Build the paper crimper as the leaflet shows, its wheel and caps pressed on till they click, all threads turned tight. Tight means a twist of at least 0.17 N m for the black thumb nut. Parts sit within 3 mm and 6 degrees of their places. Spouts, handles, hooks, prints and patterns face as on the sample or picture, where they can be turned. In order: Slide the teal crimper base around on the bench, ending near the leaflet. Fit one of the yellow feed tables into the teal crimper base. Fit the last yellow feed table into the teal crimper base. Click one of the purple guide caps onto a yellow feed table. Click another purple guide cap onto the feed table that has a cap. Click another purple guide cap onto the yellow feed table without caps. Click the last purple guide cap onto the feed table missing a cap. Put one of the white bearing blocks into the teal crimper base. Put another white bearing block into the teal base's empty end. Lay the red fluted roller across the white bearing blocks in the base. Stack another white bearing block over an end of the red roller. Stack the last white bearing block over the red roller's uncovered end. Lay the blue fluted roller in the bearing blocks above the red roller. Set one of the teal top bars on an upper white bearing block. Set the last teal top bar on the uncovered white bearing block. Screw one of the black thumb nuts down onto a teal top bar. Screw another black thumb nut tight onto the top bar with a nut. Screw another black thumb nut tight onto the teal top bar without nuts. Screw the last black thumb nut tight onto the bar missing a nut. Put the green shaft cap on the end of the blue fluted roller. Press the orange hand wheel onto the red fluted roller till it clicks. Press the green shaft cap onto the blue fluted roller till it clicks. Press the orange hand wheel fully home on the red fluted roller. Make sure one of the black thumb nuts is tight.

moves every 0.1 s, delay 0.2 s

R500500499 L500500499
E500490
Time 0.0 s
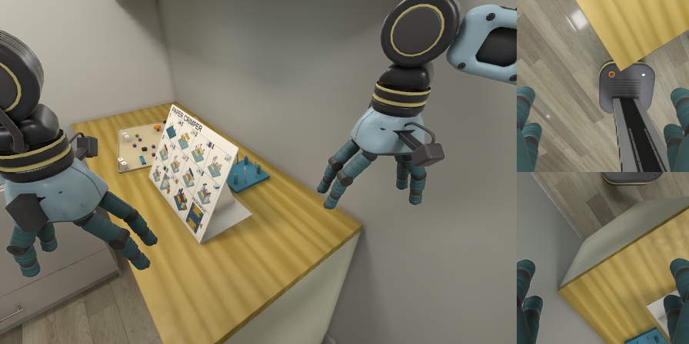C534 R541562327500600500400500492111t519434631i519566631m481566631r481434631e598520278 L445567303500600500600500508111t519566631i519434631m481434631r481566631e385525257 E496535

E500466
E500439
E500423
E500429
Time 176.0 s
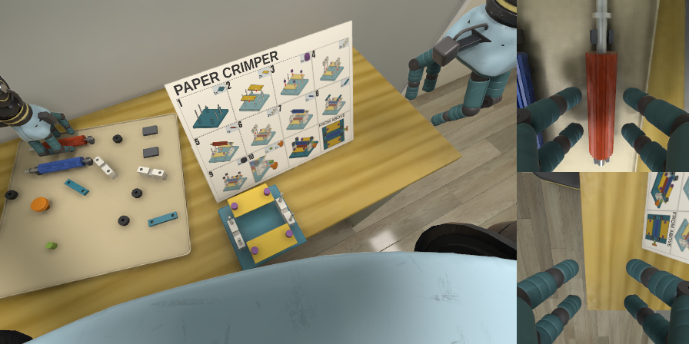C563 R566574320500600500455500589039t519472631i519528631m481528631r481472632e621545273 L365642346496599516477483596031t518523632i519475631m481475631r481524631e386560268 E487563

Lt500494500i500505500m500505500r500494500
Lt500496500i500505500r500494500
L501500499t500497499i500502499m500501500r500498499
Lt500493497i500509497m500509497r500491496
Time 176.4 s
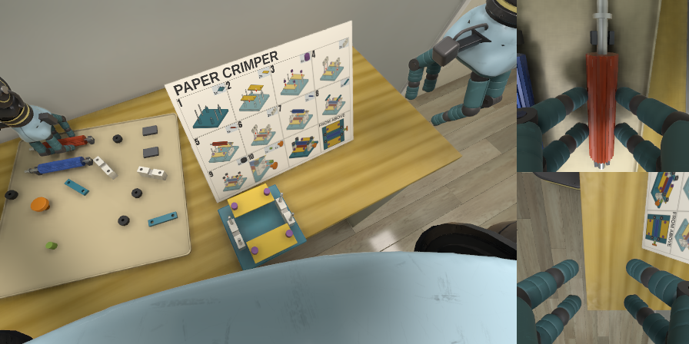C563 R566574320500600500455500589039t519472631i519528631m481528631r481472632e621545273 L365643346496599516477483596021t519518632i519480631m481480631r481518632e387560268 E487563

Lt500488495i500517494m500516494r500484493
L500500498t500485494i500521492m500520492r500480492
Lt500486494
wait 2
L500496498t500487495
L500491498
L501479498
L504466497
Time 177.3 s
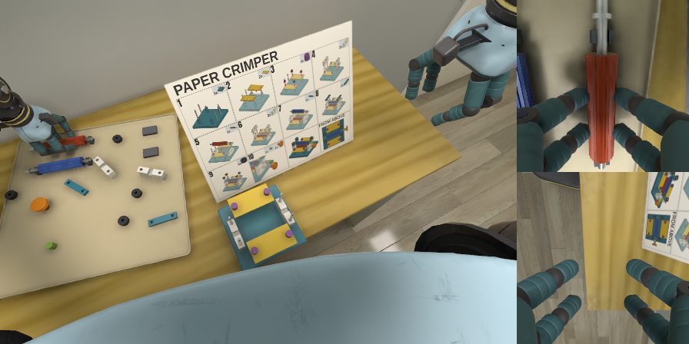C563 R566574320500600500455500589039t519472631i519528631m481528631r481472632e621545273 L365643346496599516477483596019t519516631i519481631m481481631r481516631e387560268 E487563

L515453493500499500500
L528446488499498500500
L543452481498497500500
L556462476498497499500
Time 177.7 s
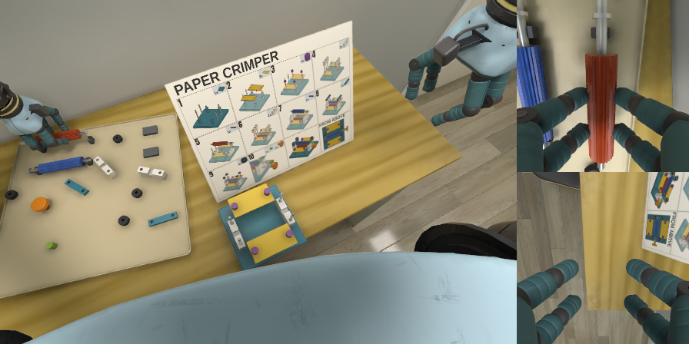C563 R567574320500600500455500589039t519472631i519528631m481528631r481472632e621545273 L366635345496599516477483596019t519516631i519481631m481481631r481516631e384555265 E487563

L564474472498497499500
L569481470498498499500e493487486
L571485469497498499500e496488491
L572487469497497499500e499489497
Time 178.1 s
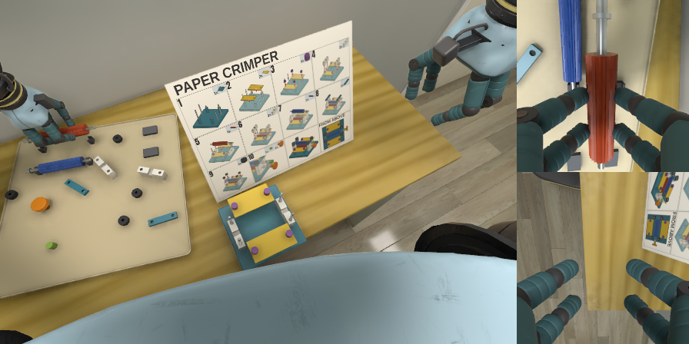C563 R566574320500600500455500589039t519472631i519528631m481528631r481472632e621545273 L384621338495599515474485595019t519516631i519481631m481481631r481516631e379548257 E487563

L572488468497497498500e501491501
L572488469497497498500
L572488469
L572488469497498499500
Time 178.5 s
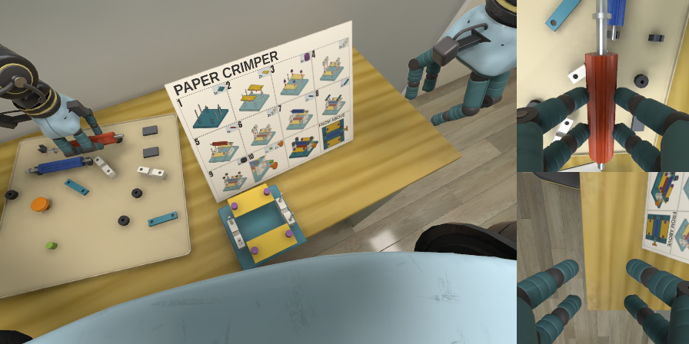C563 R566574320500600500455500589039t519472631i519528631m481528631r481472632e621545273 L403618331495599512471487595019t519516631i519481631m481481631r481516631e377544255 E487563

L572488469498497499500
L572487469497497499500
L571487469498497498500e520490529
L571487468497498498500
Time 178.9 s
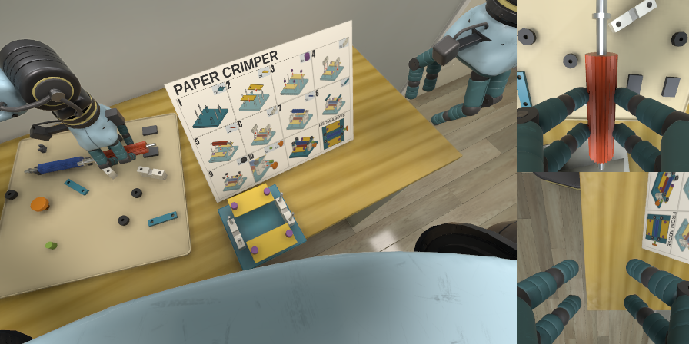C563 R566574320500600500455500589039t519472631i519528631m481528631r481472632e621545273 L427614320496599510468489594019t519516631i519481631m481481631r481516631e379542258 E487563

L571488468498498498500
L572488468497498498500
L572488468497497499500
L572488469497497499500
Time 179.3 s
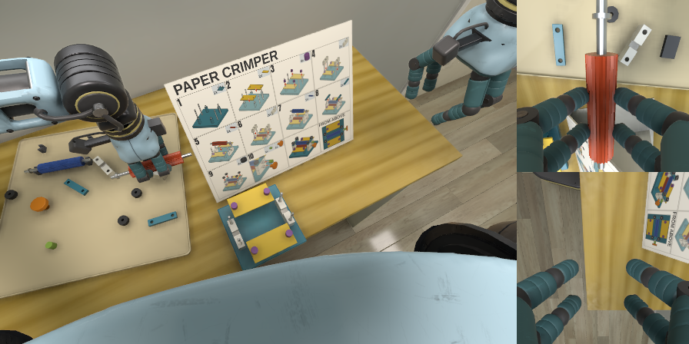C563 R566574320500600500455500589039t519472631i519528631m481528631r481472632e620545273 L449610311497600508466492593019t519516631i519481631m481481631r481516631e385539267 E487563

L572488468498497498500
L572488468498497498500
L572489468498498498500e558493533
L571494468498498498500e562496530
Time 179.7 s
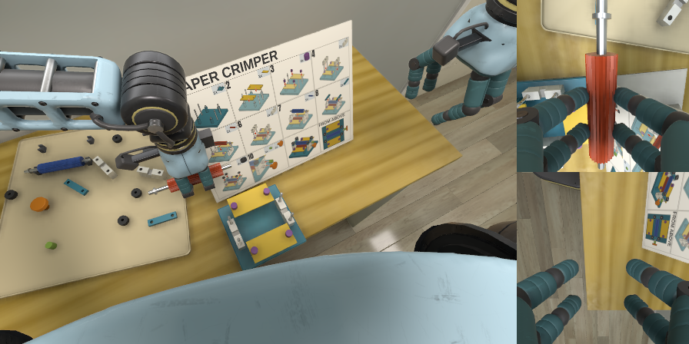C563 R566574320500600500455500589039t519472631i519528631m481528631r481472632e620545273 L471606302497600505462494592019t519516631i519481631m481481631r481516631e398537280 E487563

L564510471497498498500e559503525
L555529475497497498500e555516521
L538549482497497498500e542525515
L523561488498497498500e529533511
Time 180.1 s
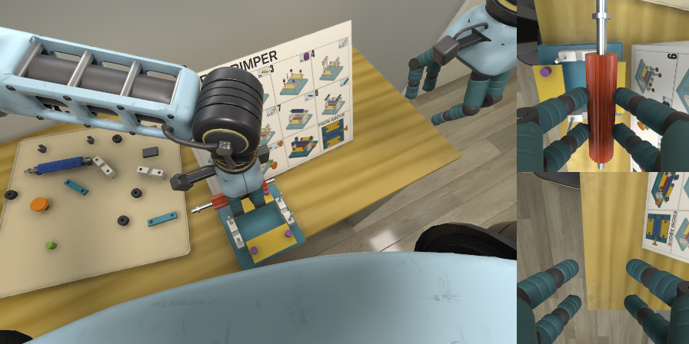C563 R566574320500600500455500589039t519472631i519528631m481528631r481472632e620545273 L492606294498600503460496592019t519516631i519481631m481481631r481516631e416535290 E487563

Re500500500 L510562493e518533506
L504555496499498498500
L501539497
L501522498
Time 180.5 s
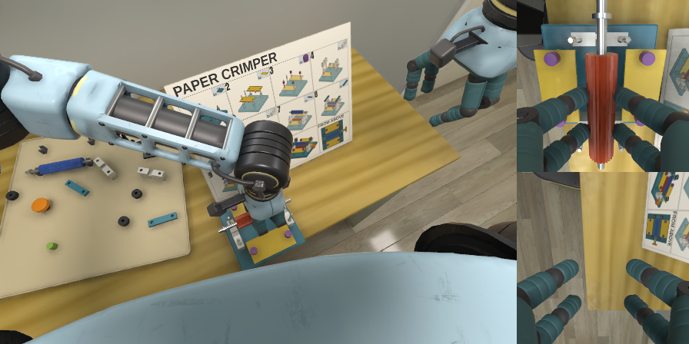C563 R566575320500600500455500589039t519472631i519528631m481528631r481472632e620545273 L499625291499600500457499590019t519516631i519481631m481481631r481516631e427545294 E487563

L500510498
hold
hold
Li500521491r500482493
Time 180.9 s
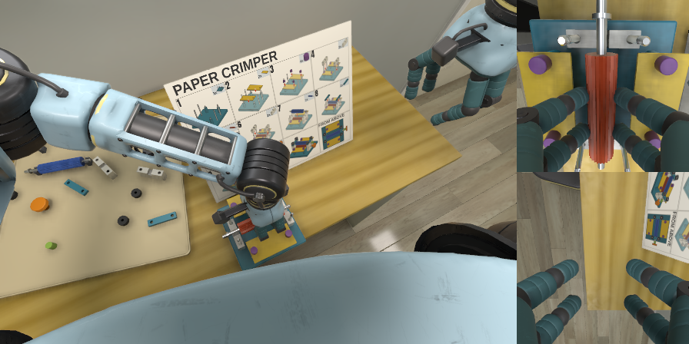C563 R566574320500600500455500589039t519472631i519528631m481528631r481472632e620545273 L500632290500600500456500590019t519516631i519481631m481481631r481516631e428549294 E487563

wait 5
L498499499
hold
hold
hold
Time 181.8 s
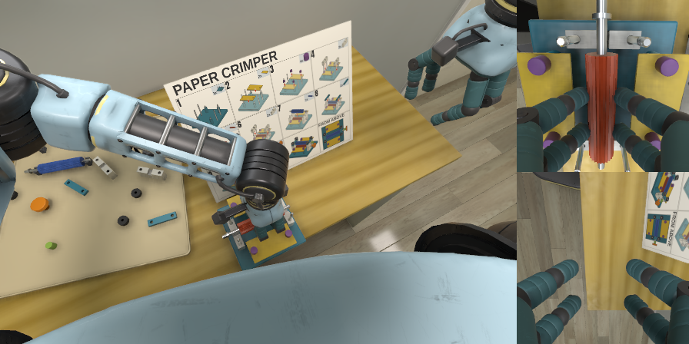C563 R566574320500600500455500589039t519472631i519528631m481528631r481472632e620545273 L499632290500600500456500590018t519516631i519481631m481481631r481516631e428550294 E487563

hold
L499503499
L499506499
L499509499
L500511499500500499500
L500512499
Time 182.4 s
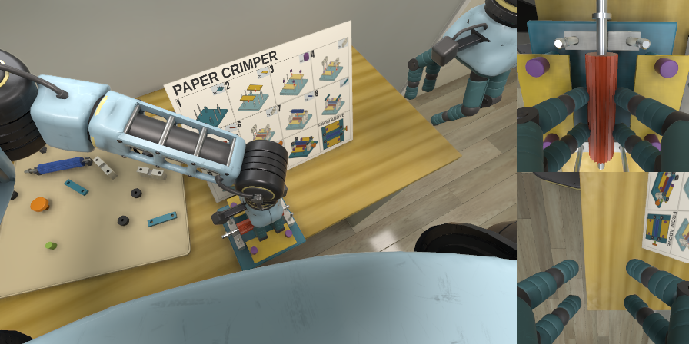C563 R566574320500600500455500589039t519472631i519528631m481528631r481472632e620545273 L499633290500600500456500590018t519516631i519481631m481481631r481516631e428550294 E487563

L500511499
L499508499
hold
L499502498t500488496m500520492
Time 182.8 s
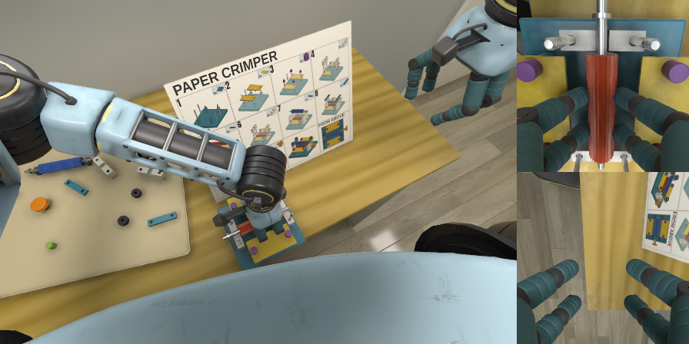C563 R566574320500600500455500589039t519472631i519528631m481528631r481472632e620545273 L499636291500600500456500590018t519516631i519481631m481481631r481516631e429552294 E487563

hold
hold
hold
hold
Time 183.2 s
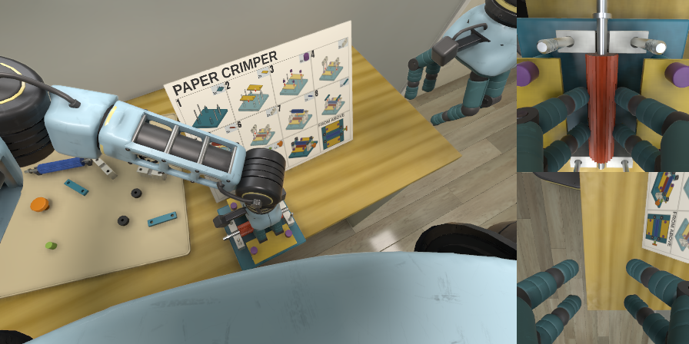C563 R566574320500600500455500589039t519472631i519528631m481528631r481472632e620545273 L499638290500600500456500590019t519516631i519481631m481481631r481516631e429553294 E487563

L499500499t500494498i500511497m500510497r500491497
Lt500499500i500499500m500499500r500499500
Lt500502500i500498500m500498500r500502500
Lt500503500i500497500m500497500r500503500
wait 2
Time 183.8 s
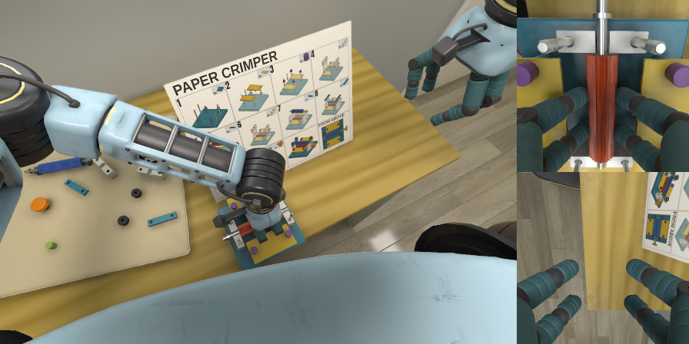C563 R566574320500600500455500589039t519472631i519528631m481528631r481472632e620545273 L499638290501600500456500590020t519517631i519481631m481480631r481517631e429553294 E487563

Li500497500
Lt500503500m500497500r500503500
L499493499i500496500m500496500
L498479500500501500500t500504501i500496501
L489465504500503500500t500505501i500494501m500494501r500505501
L475455510500507500500i500499500m500499500
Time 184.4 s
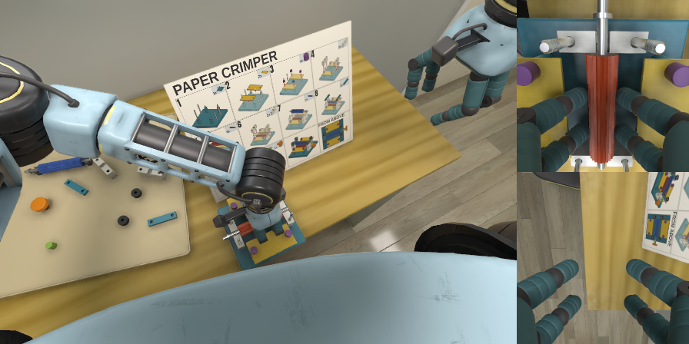C563 R566574320500600500455500589039t519472631i519528631m481528631r481472632e620545273 L499637290501600500456500590022t519518631i519480630m481480630r481518631e429553294 E487563

L458456518500510500500t500501499i500501500m500501500r500502500
L445463524500512500500m500502500
L436472529500513501500t500499500
L432478531500514501500
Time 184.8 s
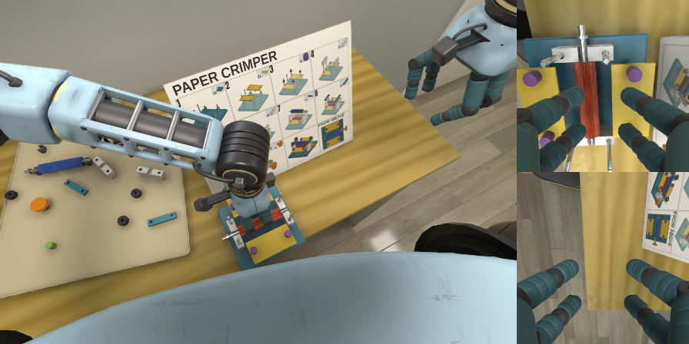C563 R566574320500600500455500589039t519472631i519528631m481528631r481472632e620545273 L491624294501600500463500593029t519523631i519477631m481477631r481522631e421546292 E487563

L430481531500514501500
L429482531500514501500e449489464
L429482532500513500500e455490463
L428483532500513501500
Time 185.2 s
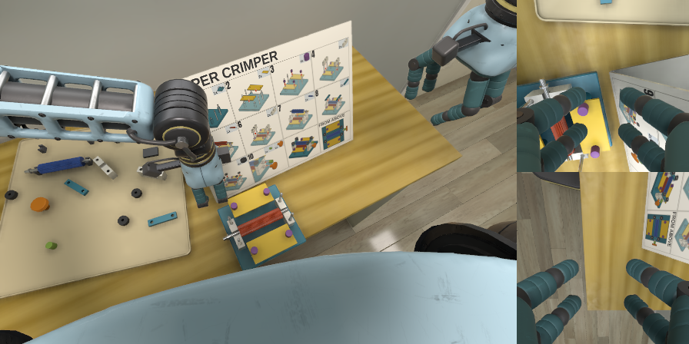C563 R566574320500600500455500589039t519472631i519528631m481528631r481472632e620545273 L472617304501600500477500597028t519522631i519478631m481478631r481522631e403541284 E487563

L428484532500513501500
L428485531500514501500
L431496530500514501500
L437513528500514501500
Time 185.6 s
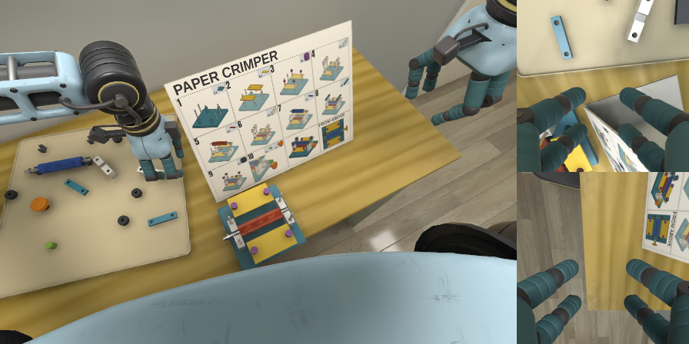C563 R566574320500600500455500589039t519472631i519528631m481528631r481472632e620545273 L450612314501600500490500600028t519522631i519478631m481478631r481522631e390538273 E487563

L450535521500513501500
L467555514501513501500
L482564506501513501500e504524508
L492562502501512501500
